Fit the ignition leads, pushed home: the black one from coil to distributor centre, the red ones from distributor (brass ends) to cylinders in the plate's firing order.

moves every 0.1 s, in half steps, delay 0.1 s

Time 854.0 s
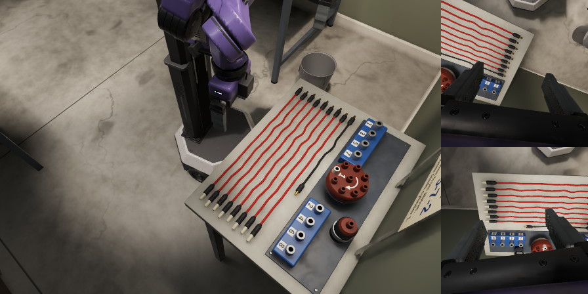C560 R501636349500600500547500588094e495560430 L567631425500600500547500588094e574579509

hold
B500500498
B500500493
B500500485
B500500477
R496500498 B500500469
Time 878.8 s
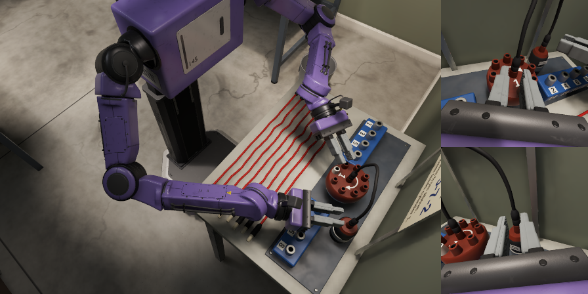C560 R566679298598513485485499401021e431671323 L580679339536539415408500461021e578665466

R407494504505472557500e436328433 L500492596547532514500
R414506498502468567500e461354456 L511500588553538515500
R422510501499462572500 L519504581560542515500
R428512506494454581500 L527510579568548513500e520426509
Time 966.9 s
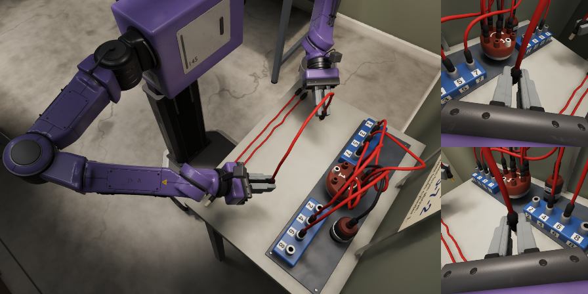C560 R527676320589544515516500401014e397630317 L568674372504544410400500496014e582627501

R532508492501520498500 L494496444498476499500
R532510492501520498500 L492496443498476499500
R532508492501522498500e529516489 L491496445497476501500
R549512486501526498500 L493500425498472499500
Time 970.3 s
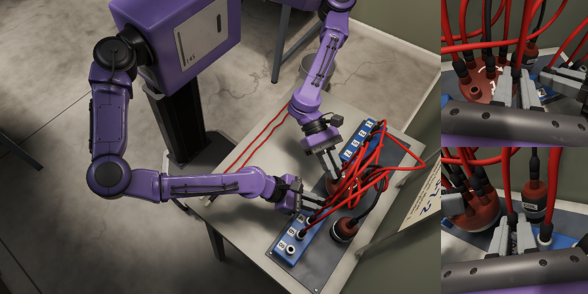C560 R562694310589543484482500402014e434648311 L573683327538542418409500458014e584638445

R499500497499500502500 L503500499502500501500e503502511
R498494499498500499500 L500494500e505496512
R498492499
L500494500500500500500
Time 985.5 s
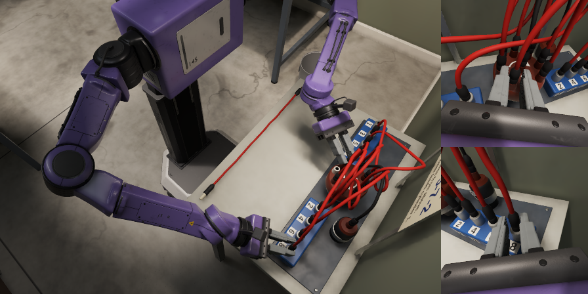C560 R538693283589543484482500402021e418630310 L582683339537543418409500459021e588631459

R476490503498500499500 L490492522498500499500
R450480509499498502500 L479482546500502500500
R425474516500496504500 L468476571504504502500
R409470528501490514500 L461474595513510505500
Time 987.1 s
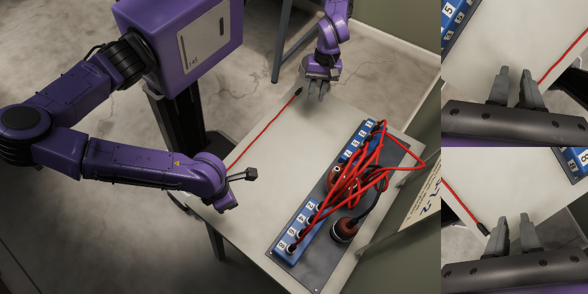C560 R498688315518598508543499409021e410603316 L568684398497598480403502525021e583605488

R439540574455450562500 L484554617572554469500
R446546566458456552500 L486560604561548467500
R458550552464466540500 L490560584548540471500
R469550540473474528500 L490558563536530476500
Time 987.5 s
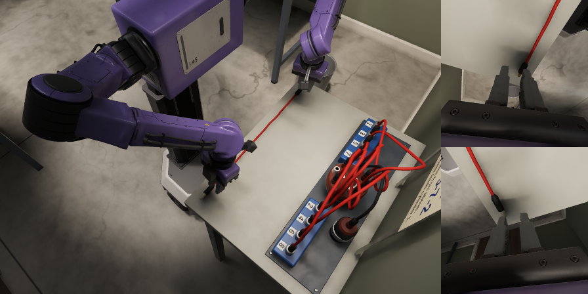C560 R488694327483597484566499425021e433589319 L565692417513597519415501553021e582596475

R481544526481482517500 L494548540522520485500
R489534517490490510500 L496536523512510491500
R493520508 L499522511
R498510504
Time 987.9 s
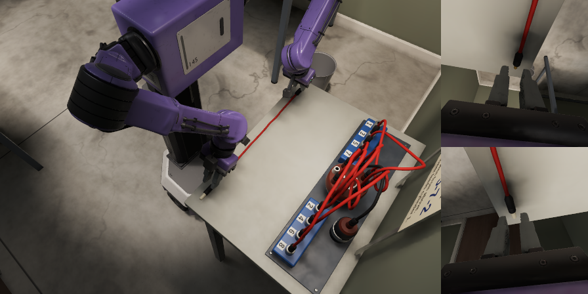C560 R484701332473591469575500434021e450589323 L564701425527591531424500564021e581596463

hold
hold
hold
R498508499 L499508502
R496518498 L501518503
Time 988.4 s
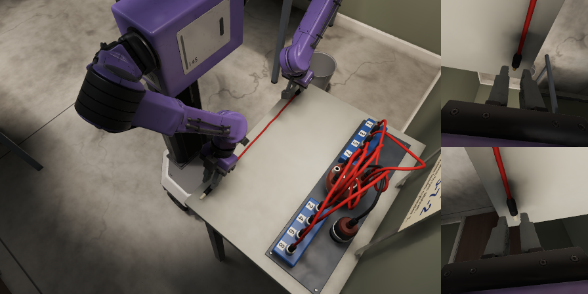C560 R484702333472591468575500434021e452589323 L564702426527591532424500565021e581596462

R493534496 L501534507
R491544495500498500500 L504544509
R490546492 L506548510
R490540492 L506542510
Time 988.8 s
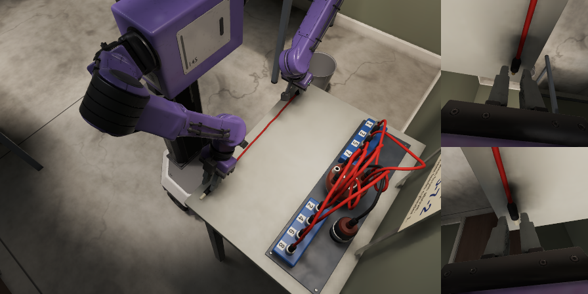C560 R483707332472591468576500434021e453592322 L564706427527591532424500565021e582599460

R492530493 L504530509
R494520494 L503520506
hold
hold
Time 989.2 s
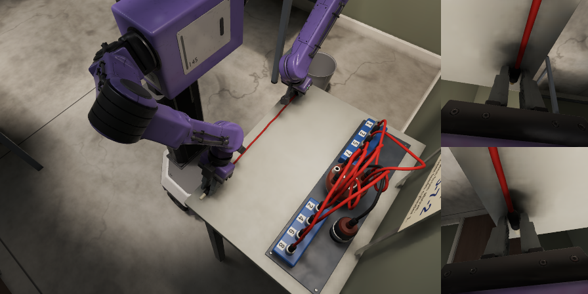C560 R482712331472590468576500435021e455595320 L565712428527591532424500565021e583602459

R500502500
hold
L500500500
hold
R500500500500500500479 L500500500500500500479
hold
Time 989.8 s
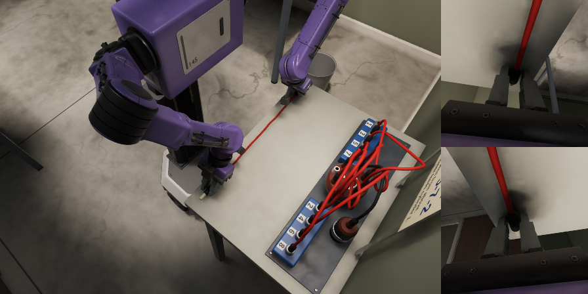C560 R482713331472591468576500435020e455596320 L565713428527591532424500565021e583602459

hold
hold
Re490512490
Re466536470
Re445562454
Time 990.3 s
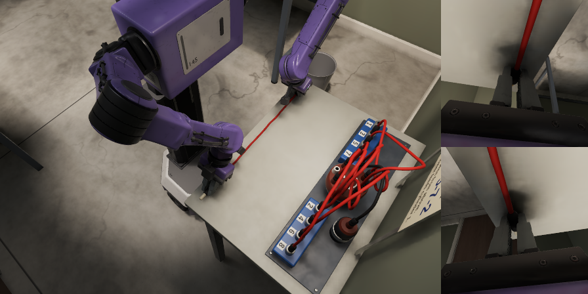C560 R482713331472590468576500435014e455596320 L565713428527591532424500565014e583602459

R500502500e433580447
Re430588453
Re433592461
Re437592470
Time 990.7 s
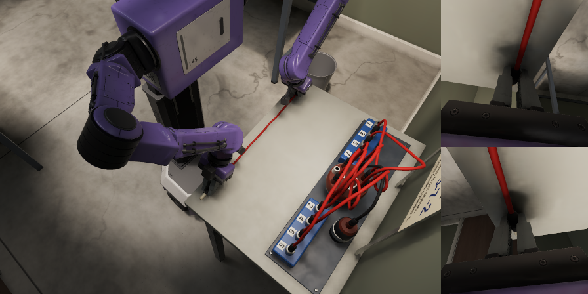C560 R482713331472591468576500435014e446607313 L565713428527591532424500565014e583602458

Re437592477
Re442590484
Re448584492 Le500502500
R498494499502500496500e452560496 L500494500499500502500
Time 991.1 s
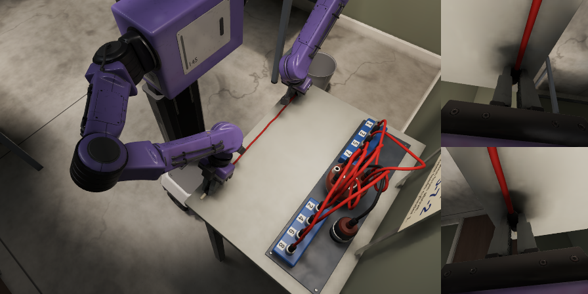C560 R482713331472590468576500435014e436622309 L565713428527591532424500565014e583602459

R500484500505500496500 L501484498495500504500
R504466502515500485500 L500466496486500513500
R509448505530500475500 L499448493470500525500
R515432506546502462500 L498436487454500538500
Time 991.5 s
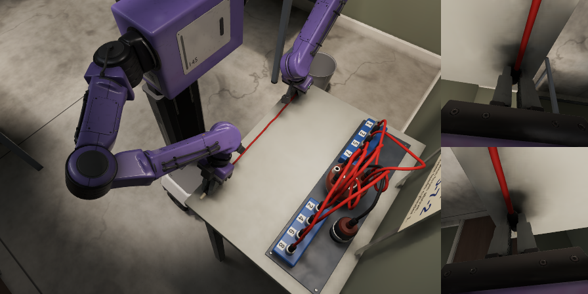C560 R482711331475592470576500435014e429629308 L565711428525592530424500565014e584601462

R521424507562502450500 L496426482438500550500
R527424506565502444500 L495428477433500555500
R529432505562504445500 L493436471434500553500
R530440503557504449500 L491444470439500549500
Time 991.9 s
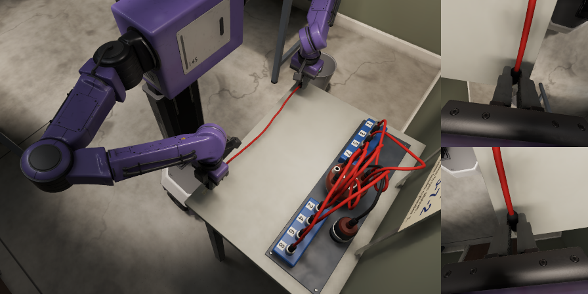C560 R485700332498600499576501434014e406628313 L565700426501600502423500564014e580605497

R539444503560506449500 L491446466438498550500e410724626
R549436506566508443500 L491440463433496555500e399722584
R570430513568516435500 L496434466427490558500e391684552
R591426521567524432500 L502430467425482557500e390658531
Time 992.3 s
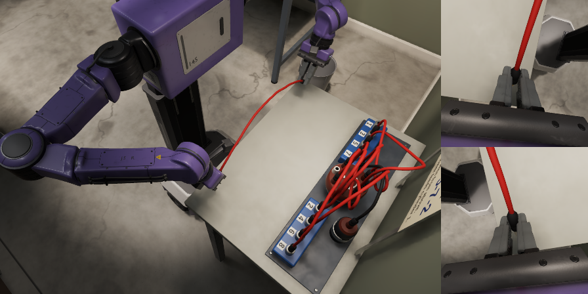C560 R491690333527591531574501433014e393629320 L564690420474591468423500564014e567638521

R616432534558532436500 L508436473432476549500e397630514
R634442546546538445500 L517446477442472539500
R647458560534542459500 L522460485455468528500
R653472570523544471500 L527472492467466518500
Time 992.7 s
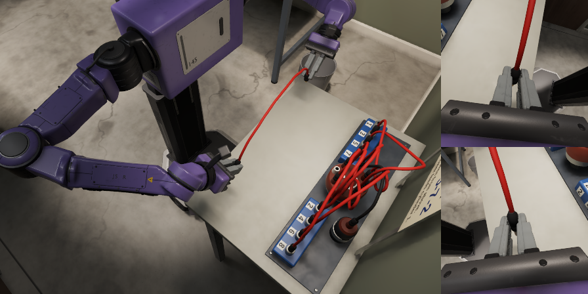C560 R507679337561562549563499422014e392630320 L564679415457562434416501555014e551661525

R635482570515540481500 L524482497480468512500
R604488560508530486500 L520488502487476507500
R576492549506522489500 L515492501494482503500e472506505
R560496540504516493500 L511494501496486503500e482496508
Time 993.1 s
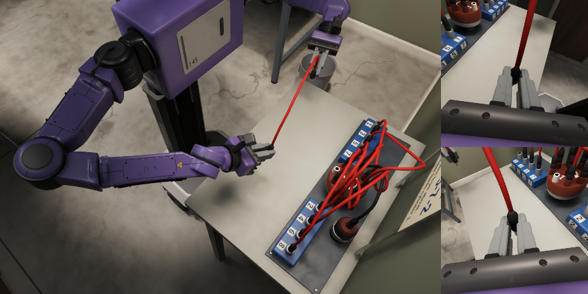C560 R530676346579548539544500410014e406629313 L568675414465547419408500540014e540670525

R554498539503514495500 L509496500497488501500e487492511
R558500539502514496500 L511496501497488501500e485494510
R575500546501518498500 L515496501497484501500e484492512
R593500551502524496500 L519496503496480500500e479490514
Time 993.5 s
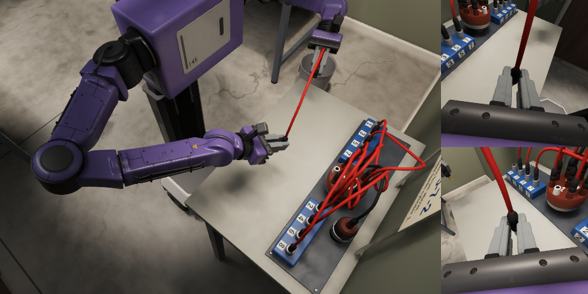C560 R538675351583545533537499407014e417627310 L570675415470545416406500534014e537669526

R612500557503530495500 L523496504496478500500e478492515
R631502565503534495500 L527496506496476500500e474494513
R646506571503536495500 L529494505497474501500e479490514
R654510578502536496500 L531494506497472501500e481486514
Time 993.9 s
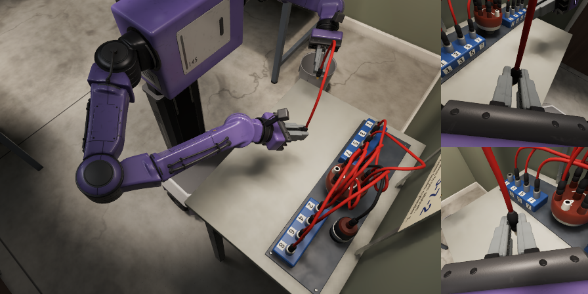C560 R553676359586545523526499403014e434641309 L573674415479544412403500523014e534668529

R655514579500536496500 L531494506497474501500e482488513
R656518577499532497500 L530496507497474501500e483488511
R656522570501530498500 L528494506500476500500e488488509
R654524560500524500500 L529494505500478500500e495486509
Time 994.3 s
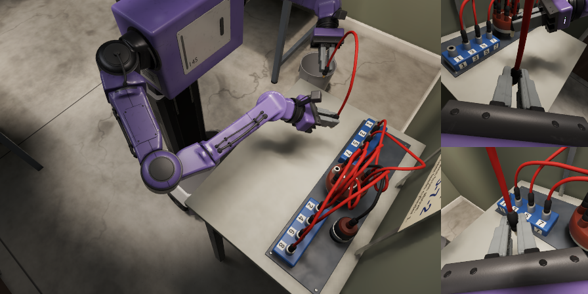C560 R581678372590542505505500400014e463652320 L579673416494542410400500507014e531666531

R647526549500520500500 L529494502500482500500e502486508
R635526533500514500500 L525496500500484500500
R615526520500510500500 L522496498500488500500
R594524508 L515498497
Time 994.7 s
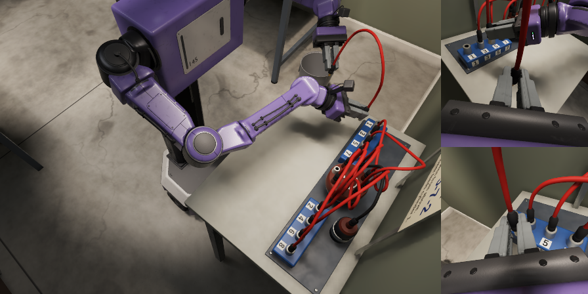C560 R605682380591542494494500400014e484655339 L583672416504542409400500496014e531663532

R571520500 L511498497
R549516497 L506498497500498500500
R530512498 L504498497
hold
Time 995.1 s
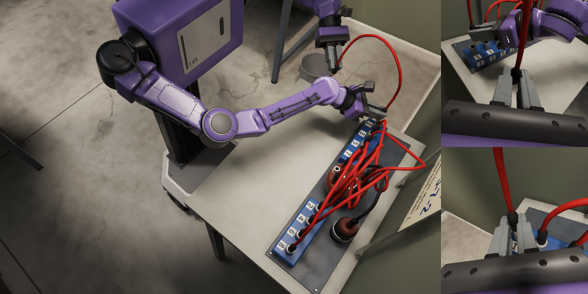C560 R619685380590542492491500400014e492654351 L586672416507542410400500492014e532663532

hold
hold
hold
R499506497
R499512497
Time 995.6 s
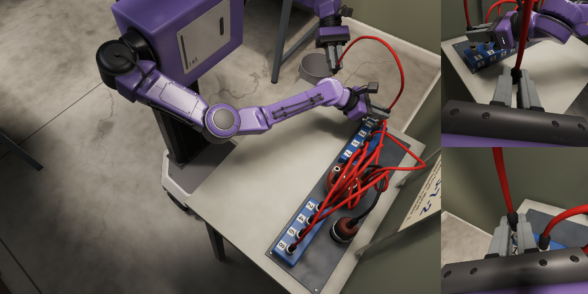C560 R621686380590542492491500400014e494654353 L586672416507542410400500492014e533663532

R499522497
R501526498
R500528500
R499528497499502502500
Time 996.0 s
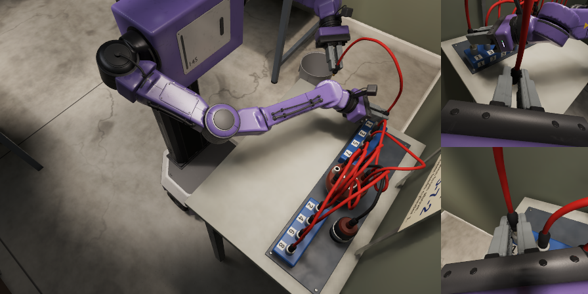C560 R621689380591542492491500400014e493655354 L586672416507542410400500492014e533663532

R500534496500502504500
R502548492501504510500
R503552490502504513500
R504556489502504513500
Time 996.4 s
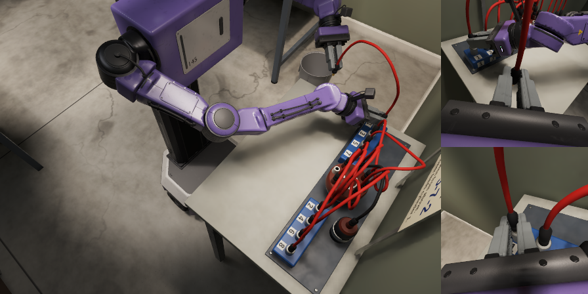C560 R621692380591542492491500400014e494656356 L586672416507542410400500492014e533663532

R504554489502502513500
R503540490
R501520494501500507500
R498498499499500502500
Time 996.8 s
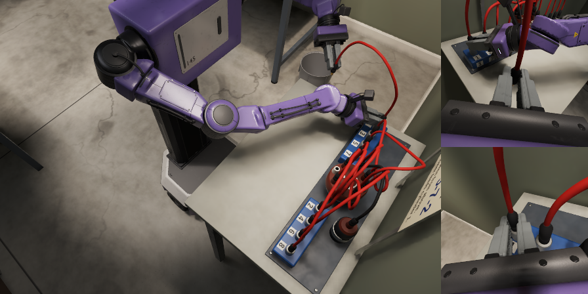C560 R621694380590542491490500400014e494657358 L584671416507542410400500492014e532663532

R498494499
hold
R498494499500500500500
hold
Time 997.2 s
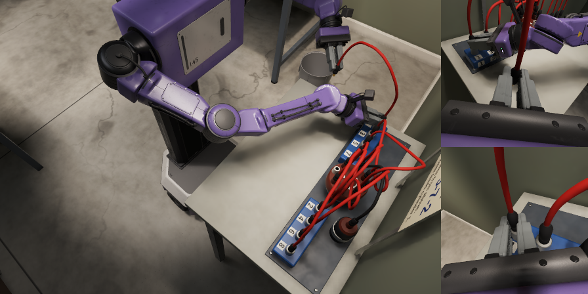C560 R621694380590542492491500400014e494657356 L586672416507542410400500492014e533663532

hold
hold
R497498501
hold
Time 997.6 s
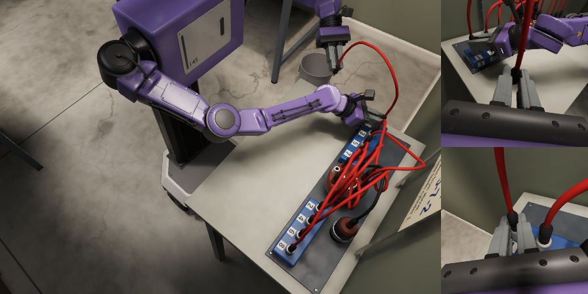C560 R621694380590543492491500400014e493657356 L586672416507542410400500492014e533663532

hold
hold
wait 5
R498498499500500500510
R498498499500500500507
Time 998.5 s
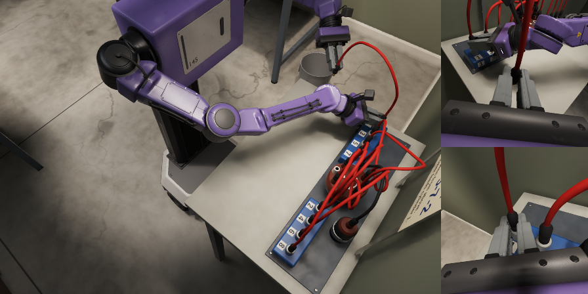C560 R621694380590542491491500400014e493657356 L586672416507542410400500492014e533663532

hold
hold
Le506488506
Le512464516
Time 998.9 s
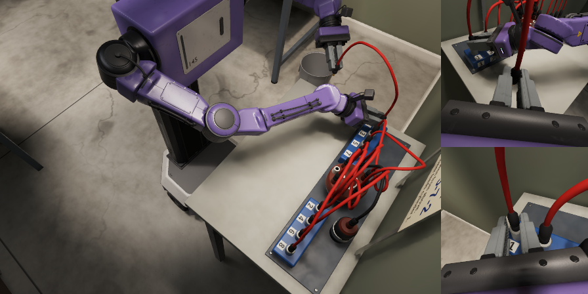C560 R621693380590542492491500400021e493657356 L586672416507542410400500492014e533663532

Le520442522
Le523430524
R499500502 Le524428522
R497500501 Le524432518
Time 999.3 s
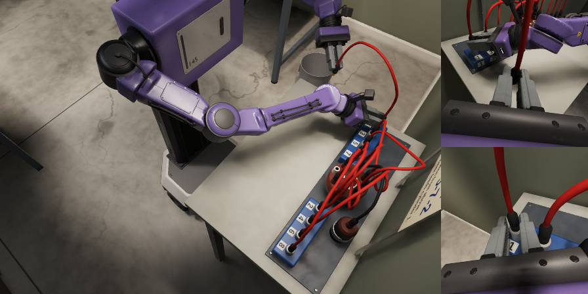C560 R621693380590542491491500400021e493657356 L586672416507542410400500492014e535656535

R488496500 L499500497
R475488500 L498500495
R448478499 L498500483
R420470497500498500500 L497502469
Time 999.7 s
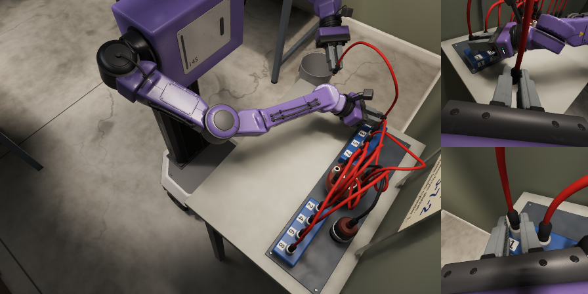C560 R620693380590542491491500400021e493657354 L586672416507542410400500492014e538648537

R388460484499496502500 L494504440501498498500
R368450471501494503500 L489504416501496498500
R365446455500494504500 L481504401501492498500
R373448444501492507500 L477502396500490500500
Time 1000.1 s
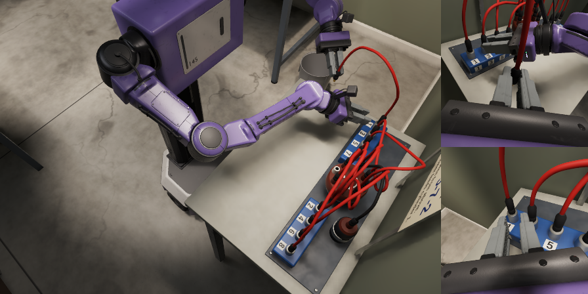C560 R604687379590542493492500400021e483656339 L585673408508543410400500491014e547644534

R389450441501492507500 L473500400500490500500
R404456443501492507500e413466425 L475498413498490499500
R416460445501494507500 L478498424498488499500
R421464445501494507500 L481500430498488499500
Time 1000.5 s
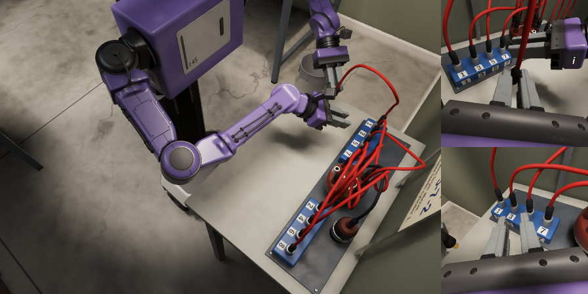C560 R587680371589545496496500400021e469651323 L582673394512543411401500487014e565635523

R410460432500494509500 L477500417500486500500
R392454418500492509500 L469498399498482499500
R377450405500492509500 L460496378497480501500
R369452398499490511500 L456494368496478500500
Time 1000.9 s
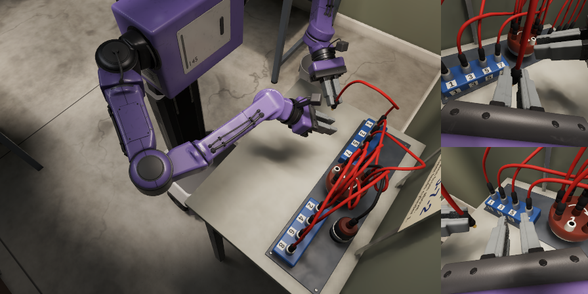C560 R571673360587549499499500400021e453644313 L578674380520544412402501479014e580620506

R366460399499490511500e332444478 L461498362496478500500
R370472404499492511535e329456495 L473502362497476501500
R386488417500494509500 L489508366497478501500
R406504430501494507500 L505512375499482502500
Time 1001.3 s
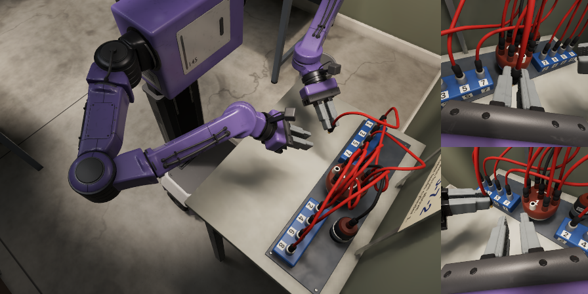C560 R552667346584554503504499400021e427635309 L572674361528543414405501469014e588613474

R433518452 L515518394499486502500
R457524467500498504500 L523518417
R477522483 L523516442
R489518492 L520512463
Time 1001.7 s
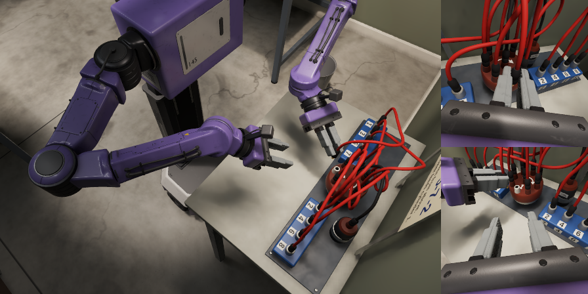C560 R537668335582557505507500400056e410632312 L572676340537543417409500460014e585614452

L513508480
hold
L504500497
hold
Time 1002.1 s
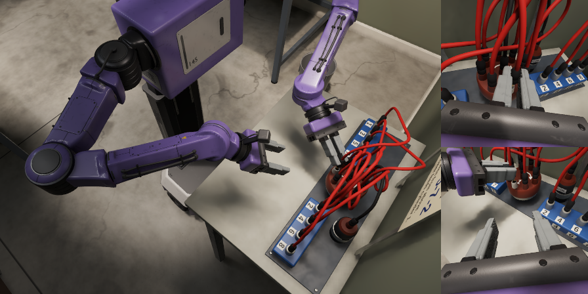C560 R535670334582557505507499400056e409632312 L575678335537542417409500459014e585616448

hold
hold
L504502502
R500500500 L504504502
L504508502
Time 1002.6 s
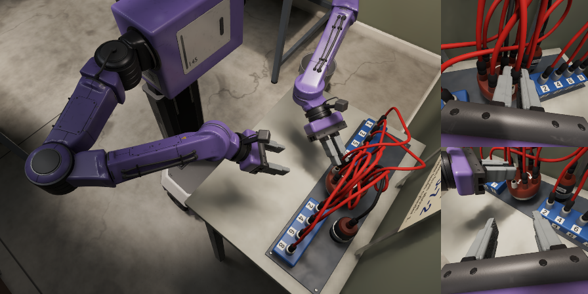C560 R535670334582558505507499400056e409632312 L575678335537542417409500459014e585616448

L502510501
L502516501
L500524500
L502536501504500502500
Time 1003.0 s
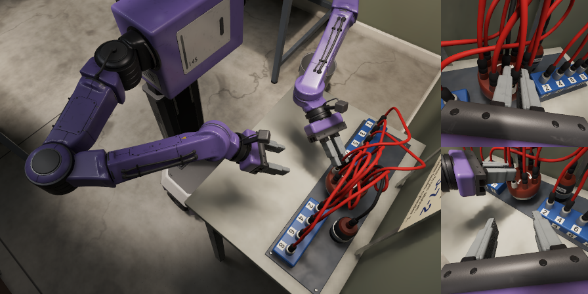C560 R535670334582557505507499400056e409633312 L575680335537542417409500459014e585617448

L506546501509498505500
L506548501511498506500
L506552501511498506500
L506546501
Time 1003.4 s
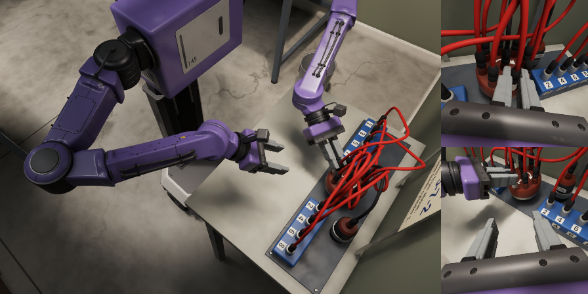C560 R535670334582557505507499400056e409632312 L575683335537543418409499459014e585619447

L506542501
L504522500508500502500
L504500502503500499500
L502496501
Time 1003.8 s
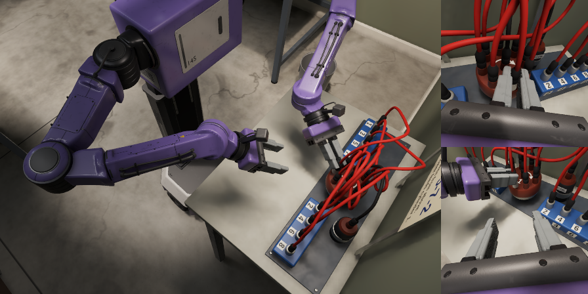C560 R534670335582557505507499400056e409632312 L575683335538542417409500459014e585620447

L502494501500500500500
L502494501500500500500
hold
hold
